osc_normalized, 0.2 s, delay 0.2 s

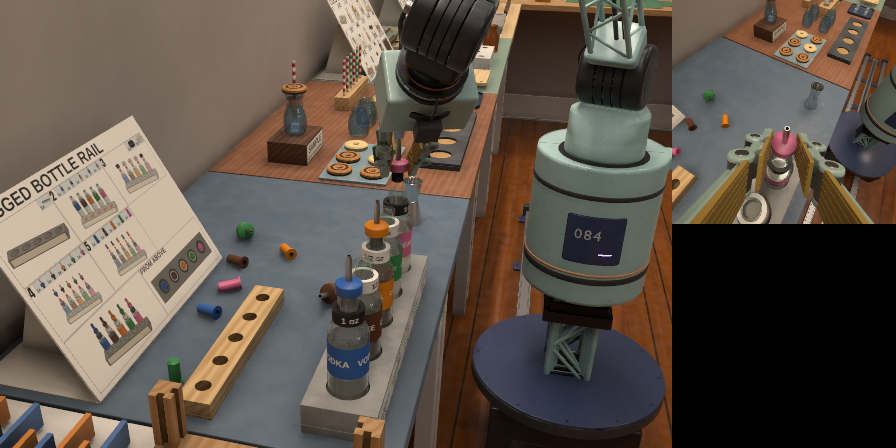R 632 -361 240, -61 -25 -75, -38 93 0, 32. Base. Camera 1703 -175 665, -87 -23 -44, -26 97 0

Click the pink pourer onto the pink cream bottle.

[-0.006, -0.002, -0.017, 0.000, 0.000, 0.000, 0.76, 0.000, 0.000, 0.000]
